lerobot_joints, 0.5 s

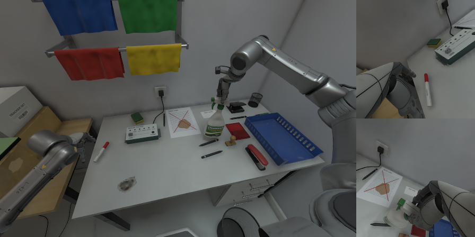R joints 55 69 -33 98 -114 91 -134, 624 -337 1039, -18 4 -98, 96 -23 -18, 19, tips 16 33 134, 25 68 136, 6 69 135, -11 69 131. L joints 15 49 -22 118 29 -76 41, 599 357 839, 0 0 -100, -100 0 0, 104, tips 9 10 133, 25 -112 135, 6 -113 135, -11 -113 131. Torso joints 710. Base. Head -11 43. Camera 138 -17 1414, 71 -15 -68, -20 -98 0
{"right_j1.pos": 55.0, "right_j2.pos": 69.1, "right_j3.pos": -33.2, "right_j4.pos": 97.6, "right_j5.pos": -114.0, "right_j6.pos": 91.3, "right_j7.pos": -133.6, "right_grip.pos": 18, "right_thumb_x.pos": 15.7, "right_thumb_y.pos": 33.0, "right_thumb_z.pos": 133.7, "right_index_x.pos": 25.3, "right_index_y.pos": 67.6, "right_index_z.pos": 135.8, "right_middle_x.pos": 6.1, "right_middle_y.pos": 68.9, "right_middle_z.pos": 135.2, "right_ring_x.pos": -11.2, "right_ring_y.pos": 69.2, "right_ring_z.pos": 130.8, "left_j1.pos": 15.0, "left_j2.pos": 49.2, "left_j3.pos": -22.2, "left_j4.pos": 117.5, "left_j5.pos": 29.5, "left_j6.pos": -75.5, "left_j7.pos": 40.6, "left_grip.pos": 100, "left_thumb_x.pos": 8.8, "left_thumb_y.pos": 9.9, "left_thumb_z.pos": 133.1, "left_index_x.pos": 24.9, "left_index_y.pos": -112.4, "left_index_z.pos": 134.9, "left_middle_x.pos": 6.5, "left_middle_y.pos": -112.6, "left_middle_z.pos": 135.3, "left_ring_x.pos": -11.4, "left_ring_y.pos": -113.1, "left_ring_z.pos": 131.3, "t1.pos": 709.9, "forward.pos": 0.0, "left.pos": 0.0, "turn_left.pos": 0.0, "pan.pos": -11.5, "tilt.pos": 42.9}

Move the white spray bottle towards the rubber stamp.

{"right_j1.pos": 61.2, "right_j2.pos": 62.8, "right_j3.pos": -36.0, "right_j4.pos": 78.3, "right_j5.pos": -117.3, "right_j6.pos": 87.1, "right_j7.pos": -145.5, "right_grip.pos": 4, "right_thumb_x.pos": 15.7, "right_thumb_y.pos": 58.0, "right_thumb_z.pos": 124.7, "right_index_x.pos": 22.6, "right_index_y.pos": 50.1, "right_index_z.pos": 129.4, "right_middle_x.pos": 6.5, "right_middle_y.pos": 60.0, "right_middle_z.pos": 131.7, "right_ring_x.pos": -11.1, "right_ring_y.pos": 66.1, "right_ring_z.pos": 130.0, "left_j1.pos": 15.0, "left_j2.pos": 49.3, "left_j3.pos": -22.1, "left_j4.pos": 117.7, "left_j5.pos": 29.6, "left_j6.pos": -75.6, "left_j7.pos": 40.6, "left_grip.pos": 100, "left_thumb_x.pos": 8.8, "left_thumb_y.pos": 9.9, "left_thumb_z.pos": 133.1, "left_index_x.pos": 24.9, "left_index_y.pos": -112.4, "left_index_z.pos": 134.9, "left_middle_x.pos": 6.5, "left_middle_y.pos": -112.6, "left_middle_z.pos": 135.3, "left_ring_x.pos": -11.4, "left_ring_y.pos": -113.1, "left_ring_z.pos": 131.3, "t1.pos": 708.9, "forward.pos": 0.1, "left.pos": 0.0, "turn_left.pos": 0.0, "pan.pos": -11.5, "tilt.pos": 42.9}
